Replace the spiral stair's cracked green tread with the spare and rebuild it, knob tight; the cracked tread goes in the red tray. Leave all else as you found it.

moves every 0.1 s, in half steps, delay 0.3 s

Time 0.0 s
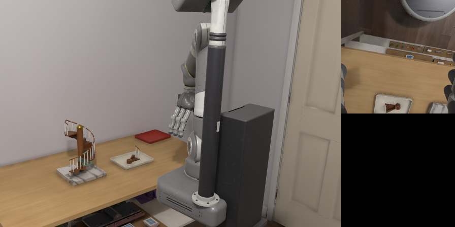C517 R528645665500600500434500425152t500408676i530590678m500590678r470590678e537532577

hold
B500500498
B500500493
B500500487
B500500480
B500500473
B500500466
R503500501 B500500460
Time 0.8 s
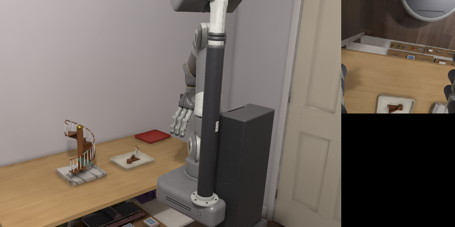C517 R531645666500600500432500427152t500408676i530590678m500590678r470590678e537532577

B500500455
B500500449
B500500444
B500500439
B500500435
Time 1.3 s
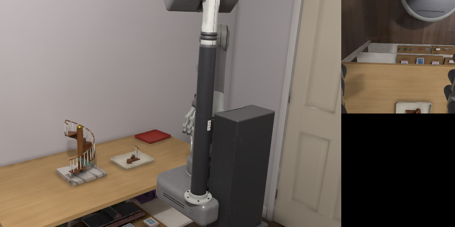C517 R549645667500600500422500438152t500408676i530590678m500590678r470590678e541532579

B500500431
B500500427
B500500423
R502500499 B500500421
B500500420
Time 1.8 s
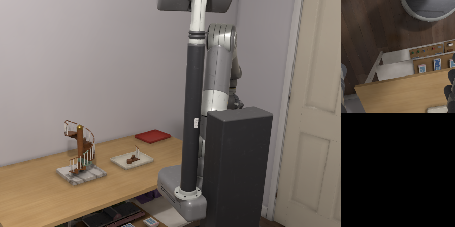C517 R577645664500600500409500459152t500408676i530590678m500590678r470590678e548532580

B500500418
B500500416
B500500416
B500500417
B500500417
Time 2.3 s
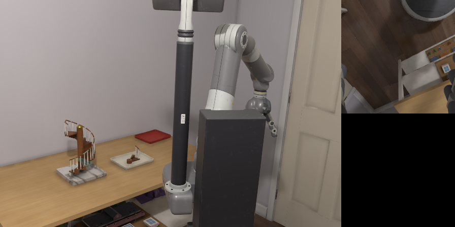C517 R610645650500600500401500488152t500408676i530590678m500590678r470590678e556532580

B500500418
B500500420
B500500422
B500500425
B500500428
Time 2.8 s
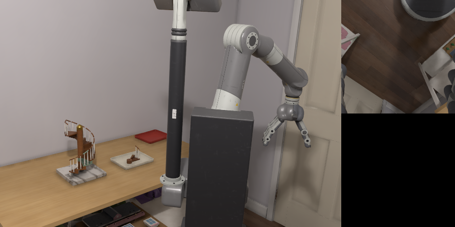C517 R638645627500600500402500520152t500408676i530590678m500590678r470590678e565532576

B500500432
B500500436
B500500441
B500500446
B500500451
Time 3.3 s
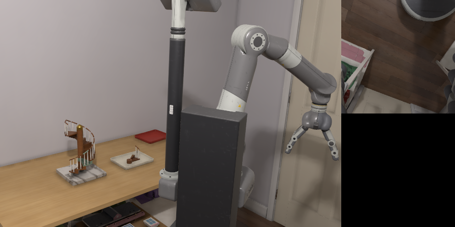C517 R655645600500600500411500546152t500408676i530590678m500590678r470590678e571532571

R499500503 B500500457
B500500463
B500500469
B500500475
B500500481
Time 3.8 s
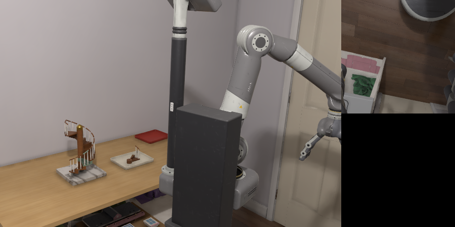C517 R662645579500600500422500562152t500408676i530590678m500590678r470590678e574532566

B500500489
hold
B502500503
B506500512
R499500503 B511500523
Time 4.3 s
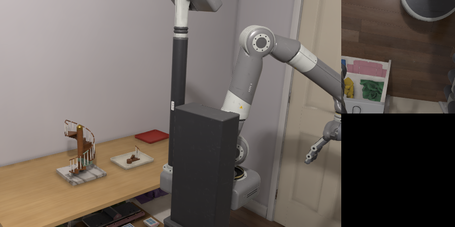C517 R664645571500600500427500568152t500408676i530590678m500590678r470590678e575532564

R501500504 B516500533
B521501541
B525501550
R499500503 B528501556
B532502563
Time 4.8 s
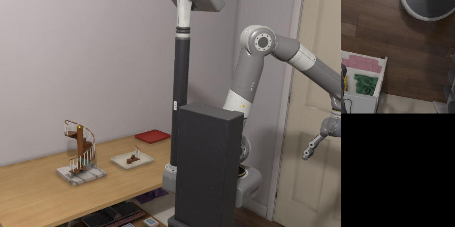C517 R665644584500600500422500562152t500408676i530590678m500590678r470590678e577532569

B535502569
B537502572
B538503576
R498500501 B539503579
B541503579
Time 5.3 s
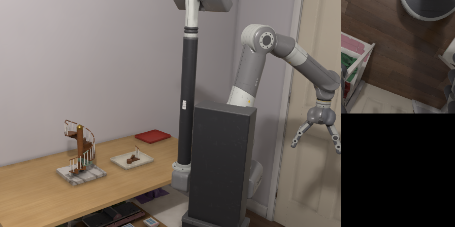C517 R665645624500600500409500542152t500408676i530590678m500590678r470590678e582532588

B541503579
B540503579
B538503576
B537503572
B535503567
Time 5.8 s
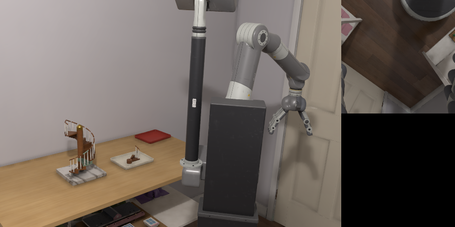C517 R650645674500600500401500513152t500408676i530590678m500590678r470590678e583532614

B532502561
B528502553
R502498496 B524502548
B520501540
R502500499 B516501530
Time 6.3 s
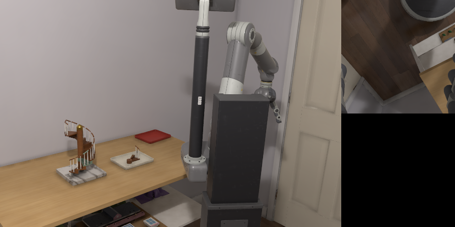C517 R626645711500600500401500487152t500408676i530590678m500590678r470590678e576532637

B511501522
B506501513
hold
hold
B500500500
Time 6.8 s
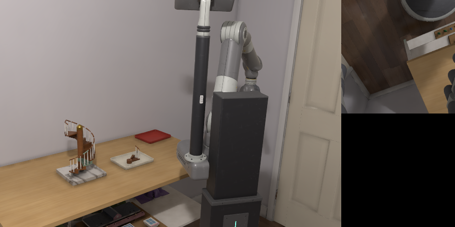C517 R611645726500600500403500474152t500408676i530590678m500590678r470590678e570532648

Ri500504498r500504498
Ri500515493r500515493
Ri500524487r500524487
Ri500527483r500527483
Ri500521485r500521485
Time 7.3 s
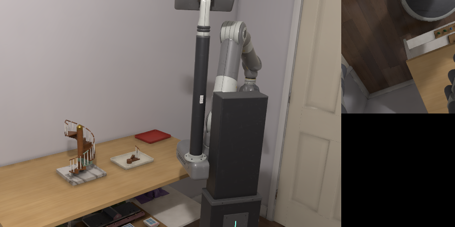C517 R611645727500600500403500474152t500408676i530592677m500590678r470592677e570532648

hold
hold
hold
R483498497500502500500t500503500m500498500
R464496493500506500500t500511500m500489500
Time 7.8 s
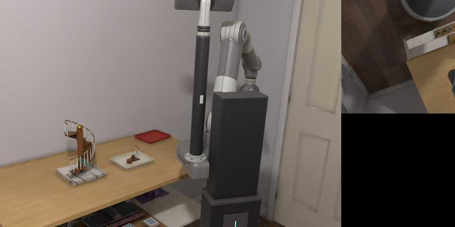C517 R611645727500600500403500474152t500407676i530624658m500590678r470624658e570532648

R437494489500512500500t500512500m500488500
R416494487500516500500t500510499m500489499
R397492480500520500500t500508499m500490499
R388490477500524500500t500507500m500489500
R382490476498530501500t500507500m500488500
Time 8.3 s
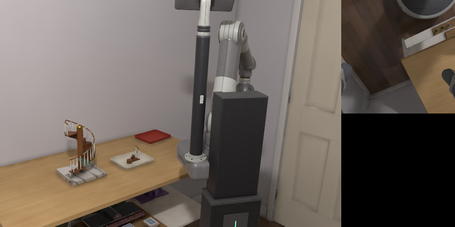C517 R601644725500600500402500481137t500418676i530625657m500579679r470625657e567531644

R382492479498536501500t500507500m500488500
R383492480499540503500t500507500m500488500
R383492480499544503500t500508500m500488500
R386492478499550503500t500508499m500488500
R389492479499554503500t500509500m500488500
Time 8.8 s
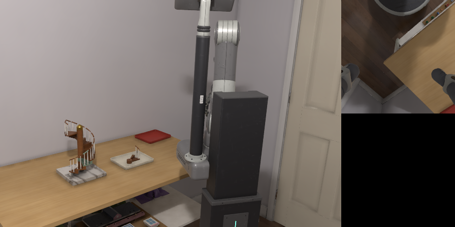C517 R570641719501600500400501510109t500428676i530625657m500561678r470625657e560530631

R393492481499558503500t500509500m500488500
R394492482499560503500t500510500m500488500e484502494
R398492485499562503500t500510500m500495500
R401492482499566503500t500510500m500495500
R407494483499564503500t500511500
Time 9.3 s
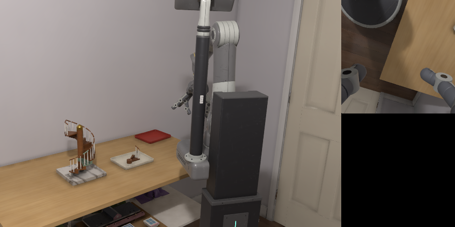C517 R539639713501600500418501557080t500440676i530625657m500543678r470625657e557531624

R409494484501564502500t500511500
R411494486501564502500t500511500
R415494485499562503500t500504499i500499501m500491498r500499501
R421494486501560504500t500504500i500500499m500499500r500500499
R423496487501558502500t500505499i500499500m500494499r500499500
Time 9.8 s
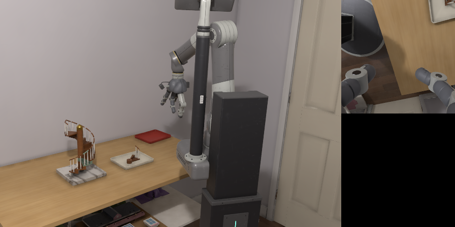C517 R513637708501600500467500594059t500454676i530625657m500537678r470625657e555531627

R423496487501556502500t500503500i500501499m500504501r500501499
R423496487501556502500i500503497r500503497
R425496486499556503500i500503497r500503497
R425496486499554503500i500505496r500505496e507508578
R423496487501552502500i500503497r500503497
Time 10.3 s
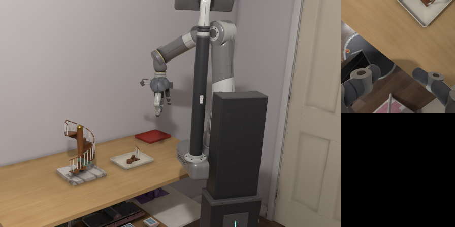C517 R491636704501600500522500597049t500461676i530621661m500534678r470621661e555531638

R419496487501552502500
R408496482501556502500i500504496r500504496
R400496481500558500500
R396496481500558500500i500505496r500505496
R390496480501556502500i500505496r500505496
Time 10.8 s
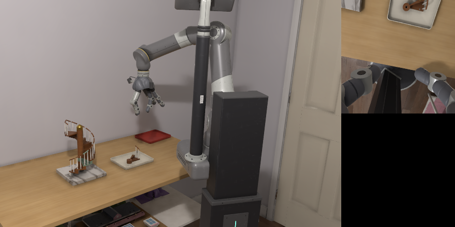C517 R469635700501600500568500573052t500461676i530620661m500536678r470620661e555534659

R386496478501550502500
R386496478499546503500i500501499r500501499e414544534
R384498479501542504500i500501499r500501499e410550524
R382498479502536503500e402556513
R381500477501530502500
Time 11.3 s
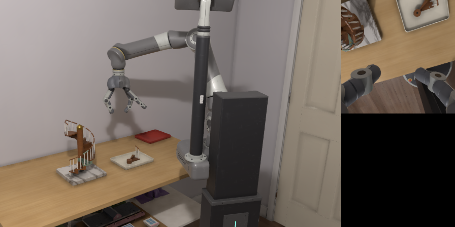C517 R439634694502600500596499530052t500461676i530624658m500536678r470624658e535543675

R384504479501526502500
R397506483502522503500i500502498
R413508486502516503500
R439510488501510502500
R462512494499506503500
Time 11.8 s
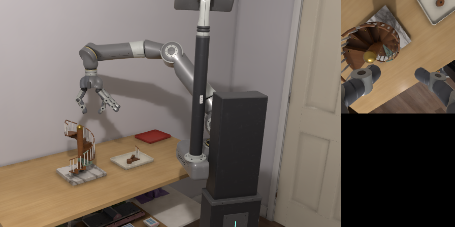C517 R407634689502600500600498498052t500461676i530623658m500536678r470623658e507560677

R484506501
Ri500503497
R500498500501500502500
hold
R500504500t500505500i500502498m500495500
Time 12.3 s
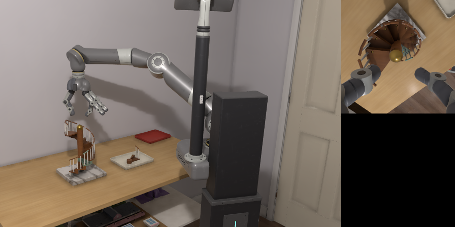C517 R395637686501600500600499491052t500461676i530623659m500536678r470623658e492573672

R499518503
R497538502m500495500
R496562501t500505500m500495500e499514520
R496574501t500505500m500495500
R497560502501500502500m500495500
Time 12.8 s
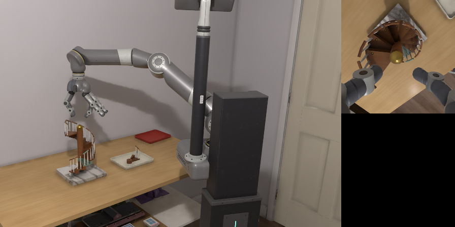C517 R394639687500600500600500490044t500465676i530622660m500532678r470623658e492573672

R500538500t500505500m500495500
R502516499t500505500m500495500
Rm500495500
Rt500504500m500499500
Rt500504500
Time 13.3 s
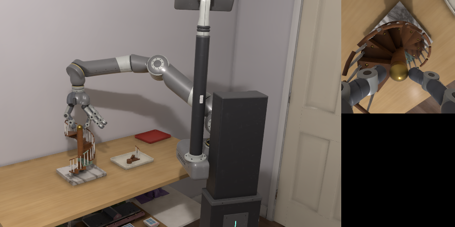C517 R394654687500600501600500491031t500471676i530621660m500525678r470623658e491576676

Rt500501500m500497499
Rt500509497i500501499m500483494r500499500
Rt500517493i500497502m500470487r500496504
Rt500522490i500494505m500463482r500493506
Rt500522491i500493505m500464483r500492506
R498498501500488500500i500495504r500492506
R499498503500450500500i500496503r500493505e501510512
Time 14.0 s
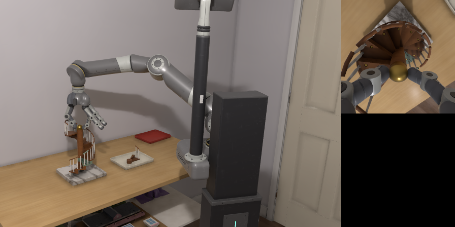C517 R394654687500600500600500491024t500475675i530619662m500523678r470620662e492576676

R501498502500416500500i500499501r500494504
R499498503500402500500
R498498501500400500500i500499500r500496502
R498498501500400500500r500496502e501510512
R498498501500402500500i500498501r500496502
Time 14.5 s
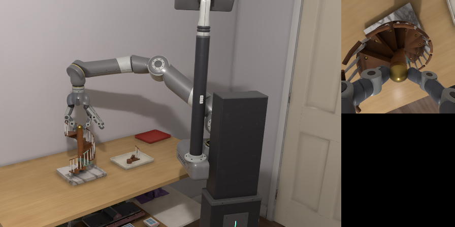C517 R394654687500600500597500525023t500476675i530609670m500523678r470609669e492577678

R498498501500404500500i500494503r500495503
R498498501501404502500i500493504r500495503
R498498501498404501500
R498498501500404500500i500495502e500510510
R497498499500404500500
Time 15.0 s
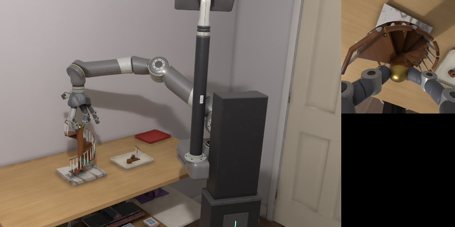C517 R394654687500600500538500593023t500476675i530606671m500523678r470603673e492579680

R497498499500406500500i500497501
R497498499500404500500i500496502
R497498499500404500500
R497498499500404500500e500510507
R498498497498404501500
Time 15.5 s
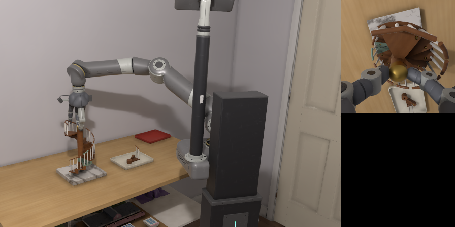C517 R394654687500600500450500587023t500476675i530598675m500522678r470599675e492580682

R498498497498404501500
R498498497500404500500
R498498497501404502500
R499498498500404500500
R501498497500404500500e498508504
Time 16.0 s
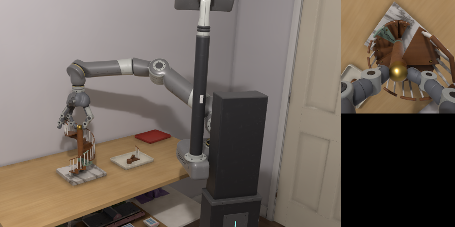C517 R394654687500600499401500514023t500476675i530594677m500522678r470599675e492582683

R501498497500406500500
R501498497500406500500
R501498497500404500500
R501498497500406500500e502504506
R502498499500406500500
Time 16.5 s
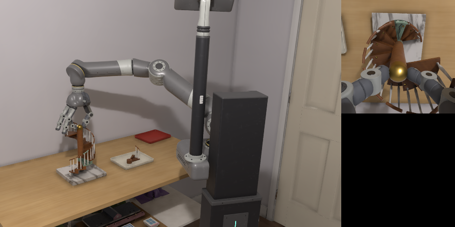C517 R393654687501600500429500430023t500476675i530594677m500522678r470599675e492583684

R502498499500406500500
R502498499500406500500
R502498499500404500500
R500498500500426500500e501506504
R500498500500466500500
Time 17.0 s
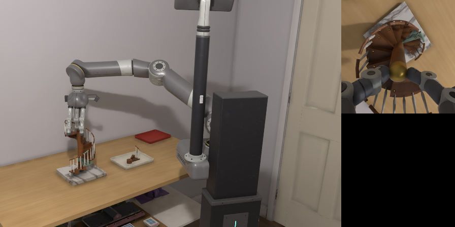C517 R393654687500600501511501401023t500476675i530594677m500522678r470599675e492583684

hold
hold
Rt500517494m500473489
R501498502t500506498m500491497
Rt500499500m500501500
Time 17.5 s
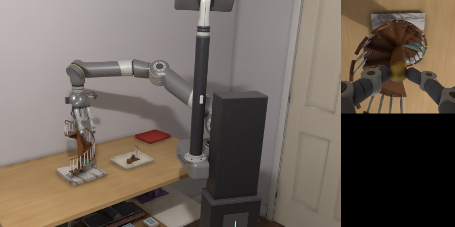C517 R393654687500600501560501420023t500476675i530594677m500522678r470599675e492584685

Rt500498500m500502500
Rt500497500m500502500
R502500499500506500500t500496500m500503500
R500500500500540500500t500494500i500515492m500505499r500512492
R500500500500576500500t500496500i500522487r500518488
R500500500500592500500i500523486m500503500r500519487
R502498499500596500500t500499500i500516489r500514490
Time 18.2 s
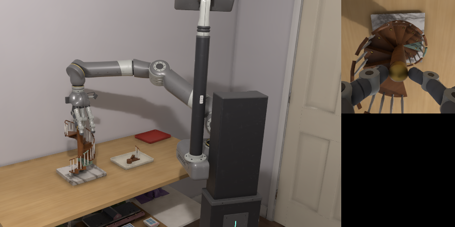C517 R393654687500600501558501418030t500472675i530594677m500526678r470599675e492584685

R502498499500596500500i500510492r500509493
R500500500500600500500e498476472
R500500500500602500500i500503497r500502498e495462453
R502498499500606500500e495460446
R503498501500606500500i500504496r500501499e493468447
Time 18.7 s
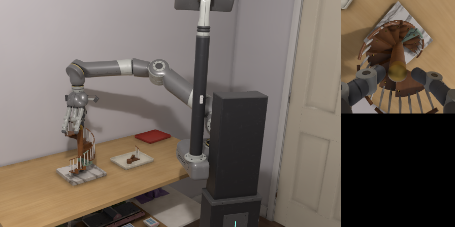C517 R393654687501600500478501403039t500469675i530622660m500531678r470622659e492583683

R499498503501602502500r500503497
R498498501501600502500
R501500502500598500500r500503497
R503500501498598501500r500503497
R502500499498598501500
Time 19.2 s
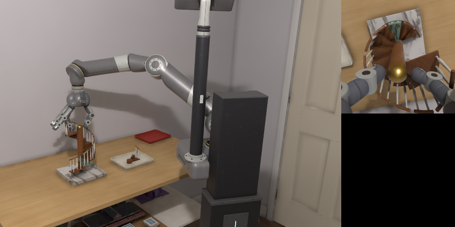C517 R393654687501600500406501466039t500468675i530622660m500530678r470622659e490574670

R502498499500598500500
R500498500500598500500
R500500500500598500500
R501500502500598500500
R502500499500598500500
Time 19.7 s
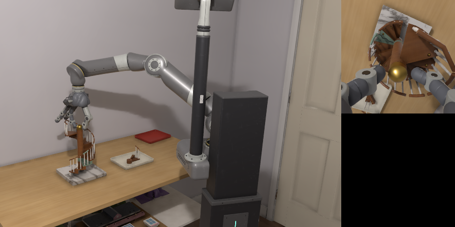C517 R393654687500600499418501557039t500468675i530622660m500530678r470622659e489573667

R502500499500598500500
R500500500500598500500
R500498500500600500500
R500498500500600500500
R500500500500602500500
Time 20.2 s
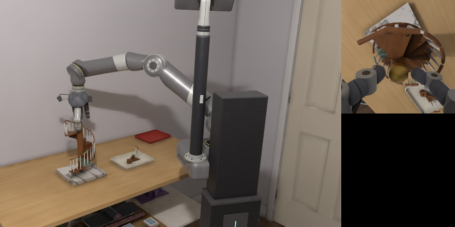C517 R394654687500600499499501600039t500468675i530622660m500530678r470622659e488571662

R500500500500602500500
R500500500502602499500
R500498500502602499500
R502500499500600500500
R503500501500568500500
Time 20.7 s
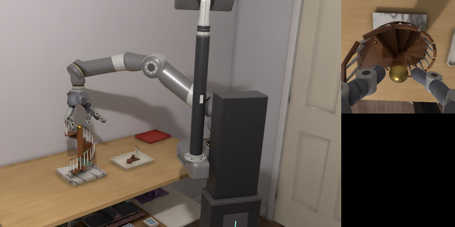C517 R393654687500600499582501557039t500468675i530622660m500530678r470622659e487571658

hold
hold
R500500500500500500500
R500500500
hold
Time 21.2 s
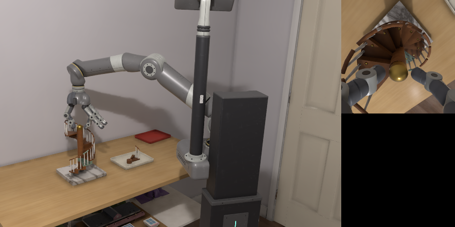C517 R394654687500600500600500490039t500468675i530622660m500530678r470622659e486571654

Rt500502500i500503497m500498500r500503498
R500500500500498500500t500504500m500495500
R501502502
Rt500504500m500495500
Rt500504500m500495500
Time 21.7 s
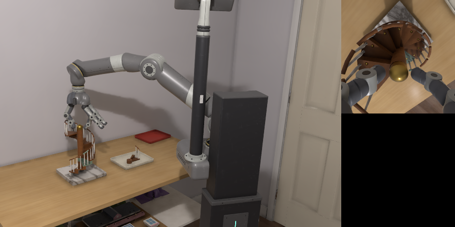C517 R393654687500600500600500490037t500469675i530621660m500530678r470623658e486571654

Rt500504500m500495500
Rt500504501m500501500
Rt500505499i500503497m500490497r500498502
R500500500502496499500t500513495i500499500m500476490r500494505
R502500499502464499500t500521491i500496503m500464483r500493506
R500500500500422500500t500521491i500494505m500464483r500492506
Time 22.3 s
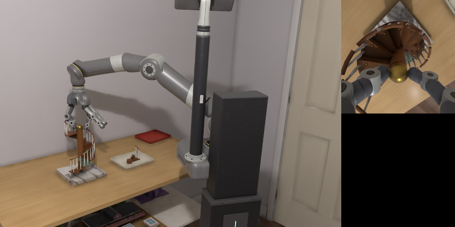C517 R393654687500600500600500491027t500475676i530621661m500525679r470625657e486571654

R500498500498402501500t500522491i500495504r500492506
R502498499500396500500i500496502r500492506
R502498499500396500500i500497502r500492505
R500498500500398500500i500498501r500492505
R500498500500398500500i500494503r500492505
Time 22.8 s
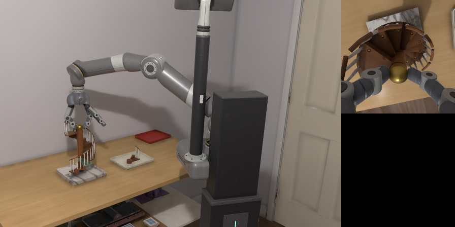C517 R393654687500600500588500548023t500476675i530612668m500522677r470614665e486571656

R503498501500400500500i500495503r500492505
R501498502500400500500i500494503r500492505
R501498502500402500500i500494503r500493503
R501498502500402500500
R501498502500402500500i500495502
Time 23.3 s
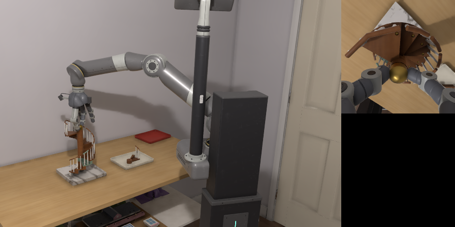C517 R393654687500600500509500600023t500476675i530605672m500522677r470602673e488571661

R501498502500402500500i500495502r500498501
R501498502500402500500
R501498502500402500500
R499498503500402500500
R499498503500402500500
